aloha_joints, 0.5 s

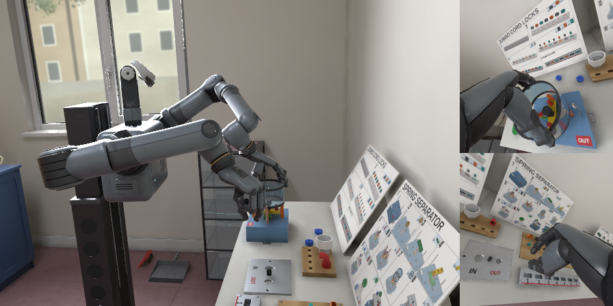R joints 134 127 -124 120 -108 72 -134, 462 -412 212, 1 -1 -100, 89 -46 1, 4, tips 17 32 124, 25 61 125, 6 44 75, -13 40 67. L joints 121 37 -103 96 -94 73 -78, 520 -48 174, 1 0 -100, -95 -32 0, 96, tips 17 18 119, 30 -111 120, 6 -113 122, -18 -107 121. Torso joints 580. Base. Camera 479 -1294 573, -7 97 -22, 100 6 -5
[2.118, 0.637, -1.798, 1.669, -1.648, 1.276, -1.356, 1.00, 0.017, 0.018, 0.119, 0.030, -0.111, 0.120, 0.006, -0.113, 0.122, -0.018, -0.107, 0.121, 2.331, 2.218, -2.170, 2.095, -1.885, 1.255, -2.333, 0.04, 0.017, 0.032, 0.124, 0.025, 0.061, 0.125, 0.006, 0.044, 0.075, -0.013, 0.040, 0.067, 0.580, 0.000, 0.000, 0.000]

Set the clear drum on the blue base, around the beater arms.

[2.100, 0.629, -1.807, 1.669, -1.666, 1.260, -1.335, 1.00, 0.016, 0.001, 0.123, 0.029, -0.095, 0.125, 0.006, -0.100, 0.125, -0.018, -0.101, 0.123, 2.331, 2.219, -2.170, 2.095, -1.885, 1.254, -2.333, 0.04, 0.017, 0.032, 0.124, 0.025, 0.061, 0.125, 0.006, 0.044, 0.074, -0.013, 0.040, 0.066, 0.580, 0.000, 0.000, 0.000]
